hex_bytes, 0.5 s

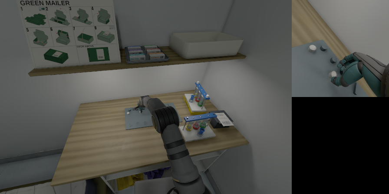R -43 667 635, 0 100 0, -27 0 96, 31, tips 13 18 104, 18 61 105, 3 61 105. Base. Camera 711, 0 64 77, 100 0 0

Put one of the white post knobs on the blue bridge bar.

7EE7EE8B2800800800B9F7FE8428007FF7B97FF8007C1800800800800
